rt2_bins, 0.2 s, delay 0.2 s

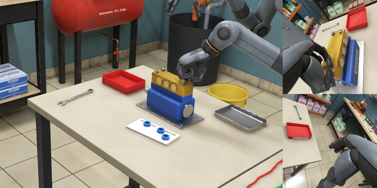R 480 -174 263, 0 0 -100, 100 0 0, 96, tips 17 -13 122, 29 106 123, 6 107 125, -18 107 121. L 478 259 144, -1 -1 -100, -99 13 1, 0, tips 17 -34 107, 25 -57 110, 6 -44 67, -13 -40 59. Base. Camera 634 1745 787, 0 -90 -43, -100 -3 5

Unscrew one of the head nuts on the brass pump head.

0 128 128 128 128 128 128 0 128 128 128 128 128 128 128 128 128 128 128 128 128 128 128 129 128 132 246 128 129 128 128 127 128 128 128 128 128 128 128 128 128 128
